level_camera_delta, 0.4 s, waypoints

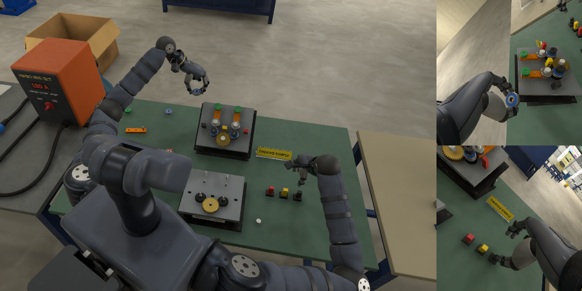R 328 804 587, 0 100 0, 4 0 100, 48, tips 15 15 124, 24 78 126, 6 78 125, -10 40 65, -21 39 59. L -63 687 928, 0 100 0, -97 0 -23, 29, tips 16 -24 124, 24 -68 125, 7 -68 125, -10 -43 56, -22 -42 51. Base. Camera 938, 3 74 67, 100 -4 0

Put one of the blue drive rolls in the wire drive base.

R500500500500500500501t500499500i499500499m500500500r500500500l500500500 L526524406499517500485t501482495i499510497m499508498r500500500l500500500 B500500500
